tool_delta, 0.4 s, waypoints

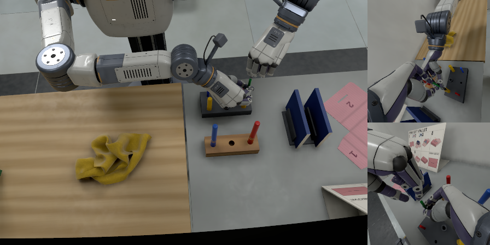R 152 737 481, 60 67 44, 49 13 -86, 1, tips 14 36 125, 24 51 126, 6 53 124, -10 42 57, -22 41 52. L 167 666 496, -3 100 -3, 66 5 75, 6, tips 15 -32 124, 16 -62 126, 6 -43 74, -9 -40 66, -21 -39 60. Base. Camera 868, -4 89 46, 100 4 0

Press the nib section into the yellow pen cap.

R483503516500500500499t503510497i499498499m500497498r500499500l501500500 L500501527500500500499t500500500i500499500m500500500r500500500l500500500 B500500500
